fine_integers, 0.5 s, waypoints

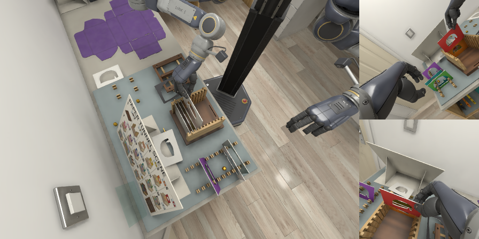R 482 -138 243, 25 26 -93, 79 -62 4, 0, tips 15 41 124, 24 52 125, 6 53 125, -10 43 56, -22 42 51. L 454 233 302, 31 -10 -94, -71 64 -31, 22, tips 15 -28 124, 24 -66 126, 7 -65 125, -10 -40 66, -21 -39 59. Base. Camera 760 -16 813, -29 -16 -94, -47 88 -1
48238,-13847,24286,-26669,-13110,-5172,0,1506,4103,12377,2395,5216,12501,590,5266,12459,-1030,4315,5606,-2193,4159,5071,45365,23331,30206,-12004,26123,-3319,2197,1506,-2850,12394,2367,-6566,12557,678,-6529,12506,-959,-4030,6561,-2105,-3949,5950,0,0,0

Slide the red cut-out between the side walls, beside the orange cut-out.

48178,-13841,22047,-26659,-13105,-5175,0,1809,6390,11269,2037,3920,11906,517,4194,11880,-1066,4263,5583,-2136,4119,5101,45370,23312,30203,-12005,26122,-3332,2168,1500,-2831,12396,2360,-6569,12556,676,-6518,12503,-967,-4008,6521,-2084,-3950,5964,11,-3,2
